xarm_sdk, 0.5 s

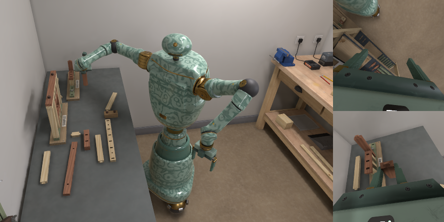R 259 -678 1026, -44 -63 -64, -82 58 0, 31. L 310 421 928, 0 0 -100, 1 100 0, 110. Base. Camera 1257 882 2021, -63 -49 -60, -65 76 7
right.set_servo_cartesian([259.1, -678.3, 1026.0, -179.6, -50.0, -125.6])
right.set_gripper_position(240)
left.set_servo_cartesian([309.6, 421.2, 928.0, 179.9, 0.2, 179.7])
left.set_gripper_position(850)
base.move(0.0, 0.0, 0.0)

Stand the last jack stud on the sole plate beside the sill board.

right.set_servo_cartesian([294.3, -701.0, 1038.5, -179.5, -50.1, -125.7])
right.set_gripper_position(0)
left.set_servo_cartesian([310.2, 422.2, 927.2, 180.0, 0.2, 179.6])
